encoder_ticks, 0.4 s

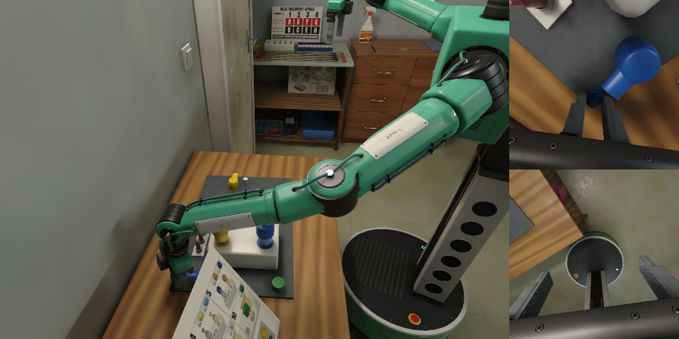R joints 103 29 -75 106 -72 107 -99, 494 -80 475, 0 0 -100, 0 -100 0, 110. L joints 53 53 -54 32 68 -67 -140, 615 759 32, 8 15 -99, -89 45 0, 20. Torso joints 726. Base. Camera 197 1049 764, 39 -68 -62, -88 -48 -2
3225,2380,1191,3259,1227,3260,927,110,2654,2647,1433,2415,2818,1285,460,20,726,0,0,2048

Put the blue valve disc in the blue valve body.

3225,2380,1191,3259,1227,3260,927,110,2655,2645,1431,2412,2814,1286,459,8,726,0,0,2048
